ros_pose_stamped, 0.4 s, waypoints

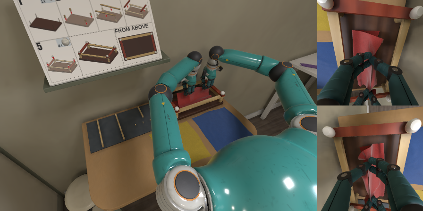R 615 -216 113, 15 -1 -99, -99 -6 -15, 0, tips 0 -8 146, 12 4 148, -12 4 148. L 608 -84 115, 15 0 -99, 99 5 15, 0, tips 0 6 146, 12 -4 148, -12 -4 147. Base. Camera -29 322 719, 68 -24 -69, -36 -93 -3
right_pose: {position: {x: 0.6155, y: -0.2160, z: 0.1131}, orientation: {x: -0.724, y: 0.686, z: -0.057, w: 0.049}}
right_gripper: {position: 0.0000}
right_thumb: {thumb_x: 0.0000, thumb_y: -0.0075, thumb_z: 0.1464}
right_index: {index_x: 0.0115, index_y: 0.0043, index_z: 0.1478}
right_middle: {middle_x: -0.0115, middle_y: 0.0039, middle_z: 0.1477}
left_pose: {position: {x: 0.6082, y: -0.0837, z: 0.1145}, orientation: {x: 0.686, y: 0.723, z: 0.054, w: 0.056}}
left_gripper: {position: 0.0000}
left_thumb: {thumb_x: 0.0000, thumb_y: 0.0061, thumb_z: 0.1461}
left_index: {index_x: 0.0115, index_y: -0.0043, index_z: 0.1476}
left_middle: {middle_x: -0.0115, middle_y: -0.0045, middle_z: 0.1474}
base: {forward: 0.0000, left: 0.0000, turn_left: 0.000}

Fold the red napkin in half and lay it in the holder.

right_pose: {position: {x: 0.6095, y: -0.2156, z: 0.1351}, orientation: {x: -0.722, y: 0.683, z: -0.079, w: 0.074}}
right_thumb: {thumb_x: 0.0000, thumb_y: 0.0080, thumb_z: 0.1387}
right_index: {index_x: 0.0115, index_y: -0.0091, index_z: 0.1411}
right_middle: {middle_x: -0.0115, middle_y: -0.0091, middle_z: 0.1411}
left_pose: {position: {x: 0.6011, y: -0.0834, z: 0.1369}, orientation: {x: 0.684, y: 0.721, z: 0.079, w: 0.081}}
left_thumb: {thumb_x: 0.0000, thumb_y: -0.0091, thumb_z: 0.1387}
left_index: {index_x: 0.0115, index_y: 0.0091, index_z: 0.1412}
left_middle: {middle_x: -0.0115, middle_y: 0.0077, middle_z: 0.1419}
base: {forward: -0.0001, left: 0.0000, turn_left: 0.000}
